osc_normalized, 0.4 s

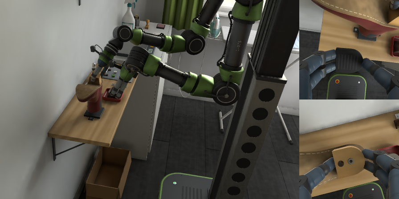R 616 16 995, 40 -10 -91, -18 -98 3, 42, tips 0 -29 144, 12 29 146, -12 30 147. L 495 130 1005, 39 -9 -92, 2 -99 10, 41, tips 0 29 144, 12 -28 146, -12 -28 146. Camera 278 1272 1674, 5 -86 -52, -99 -12 10

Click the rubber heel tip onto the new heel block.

[0.001, 0.000, -0.004, 0.000, 0.000, 0.000, 0.19, 0.000, -0.197, 0.058, 0.000, 0.171, 0.049, 0.000, 0.195, 0.051, 0.000, -0.002, 0.000, 0.000, 0.000, 0.000, 0.59, 0.000, 0.000, 0.000, 0.000, 0.000, 0.000, 0.000, 0.000, 0.000]
